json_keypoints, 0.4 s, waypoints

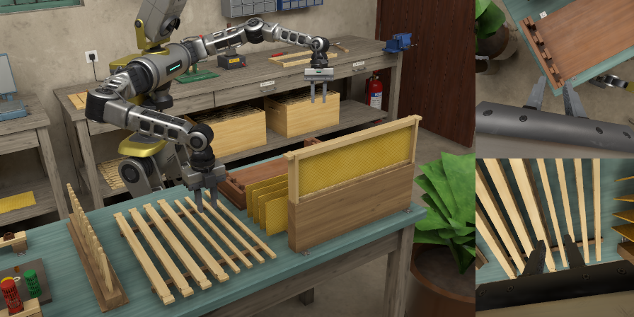R 440 -475 144, 0 0 -100, 64 77 0, 32. L 602 222 240, 6 -29 -96, -98 -18 0, 30. Base. Camera 965 -1463 801, -36 83 -42, 93 37 -6
{"right": {"points": [440.4, -475.4, 263.5, 423.4, -495.4, 143.5, 457.0, -455.3, 143.5]}, "left": {"points": [595.4, 256.5, 354.8, 577.3, 217.2, 240.1, 626.8, 226.1, 240.3]}, "base": [0.0, 0.0, 0.000]}

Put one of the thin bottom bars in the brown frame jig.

{"right": {"points": [442.1, -474.5, 144.2, 425.1, -494.5, 24.2, 458.7, -454.4, 24.2]}, "left": {"points": [595.3, 256.6, 354.8, 577.2, 217.4, 240.1, 626.7, 226.2, 240.3]}}
